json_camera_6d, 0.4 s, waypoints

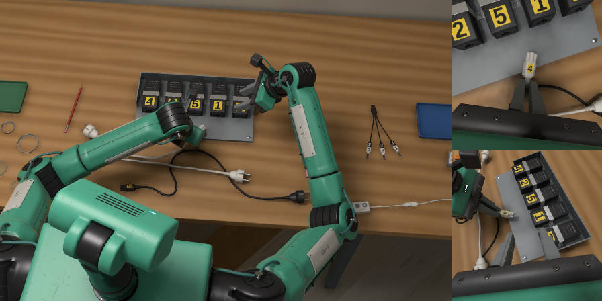R 45 -139 1665, -63 21 75, 27 -84 47, 42. L -96 -34 1729, 17 21 96, 84 48 -25, 8. Camera 1539, 1 -49 -87
{"right": {"position": [0.045, -0.139, 1.665], "rotation": [-0.723, -0.501, -0.476, 0.275, -0.840, 0.467], "gripper": 0.042}, "left": {"position": [-0.096, -0.034, 1.729], "rotation": [0.510, -0.855, 0.093, 0.843, 0.476, -0.250], "gripper": 0.008}}

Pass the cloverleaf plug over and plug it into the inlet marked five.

{"right": {"position": [0.045, -0.139, 1.665], "rotation": [-0.723, -0.501, -0.476, 0.275, -0.841, 0.467], "gripper": 0.042}, "left": {"position": [-0.097, -0.041, 1.743], "rotation": [0.186, -0.979, 0.086, 0.980, 0.179, -0.086], "gripper": 0.000}}
